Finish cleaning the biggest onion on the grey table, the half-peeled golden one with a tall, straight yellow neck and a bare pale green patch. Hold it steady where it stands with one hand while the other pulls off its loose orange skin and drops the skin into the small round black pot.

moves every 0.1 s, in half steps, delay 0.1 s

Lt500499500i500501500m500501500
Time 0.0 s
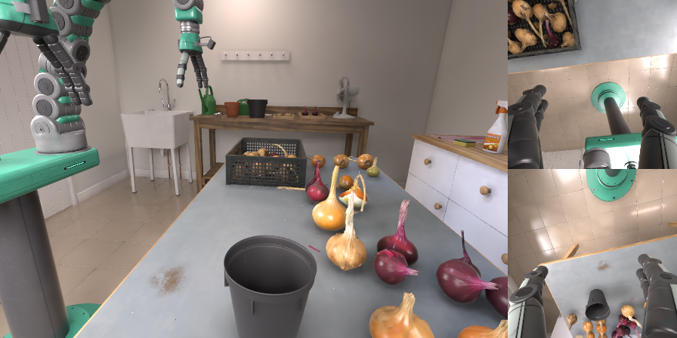C517 R418506353500600500529500596126t500425646i512574647m488574647e362415375 L450496477500600500471500404126t500575645i512426647m488426647e388417487

R515504504501510497500t500506500i500494500m500494500 L508506494499500498500t500494500i500506500m500506500
R540510510502524495500t500512500i500489500m500489500 L522512485497502495500t500488500i500512500m500512500
R564518513504540489500t500511500i500489500m500489500 L532516480494504492500t500489500i500512500m500512500
R579522517506554486500t500509499i500490499m500490499 L539518475492504488500t500490500i500511500m500511500
R587524520507562483500t500507500i500489500m500489500 L546520471491506486500t500493500i500511500m500511500
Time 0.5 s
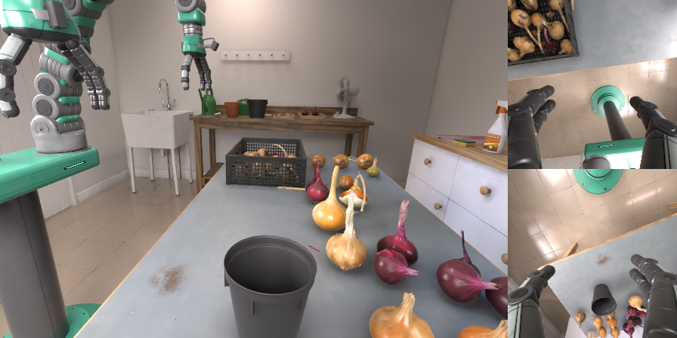C517 R427508356505600501548496588108t500437646i512562647m488562647e366417375 L455499474504600497469499405107t500563646i512439647m488439647e390418486

R588526522510566484500t500506500i500489500m500489500 L549524468492506484500t500495500i500511500m500511500
R586526523512570483500t500506500i500488500m500488500 L555526467490506480500t500495500i500511500m500511500
R584526522514570482500t500506500i500489500m500489500 L560528462487508477500t500494500i500511500m500511500
R578528524518570482500t500507500i500489500m500489500 L564530458485510474500t500492500i500511500m500511500
R576528523520568482500t500508500i500488500m500488500 L563532456484510472500t500491500i500512500m500512500
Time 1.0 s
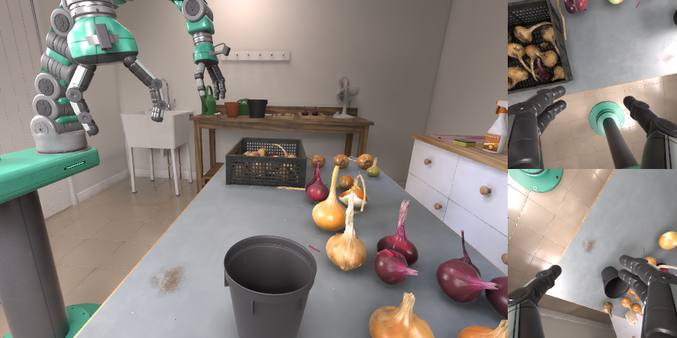C517 R449514361519598504587481545082t500446646i512545647m488545647e379424377 L469506465518598488463495407082t500554646i512455647m488455647e395423486

R573526523521568483500t500509500i500488500m500488500 L566530457484510472500t500491500i500512500m500512500
R571526523523568482500t500509500i500488500m500488500 L567532459484510472500t500491500i500512500m500512500
R571526523525568483500t500509500i500488500m500488500 L567534459483510470500t500491500i500505500m500505500
R569528522528566484500t500509500i500488500m500488500 L566534457483510470500t500491500i500505500m500505500
R570530522529564486500t500512500i500487500m500487500 L566532457483510468500t500489500
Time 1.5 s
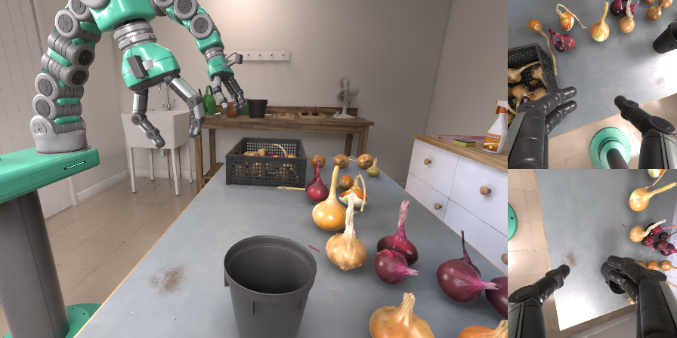C517 R469521368535593507593467483051t500460646i512528647m488528647e387431379 L487514453538589473453493412053t500540646i512469647m488470647e401430486

R569532524531564485500t500512500i500494500m500494500 L566532457483510468500t500497499i500504499m500504499
R569530524532564484500t500513500i500495500m500495500 L566532457483510468500t500489497i500510497m500510497
R568530525535564485500t500513500 L564534458483510470500t500496500i500500499m500500499
R569534524538562486500t500504499i500495499m500495499 L563536456483510470500t500492499i500503500m500503500
R568536525540560487500t500510496i500490497m500490497 L565536455483510470500t500501501i500495501m500495501
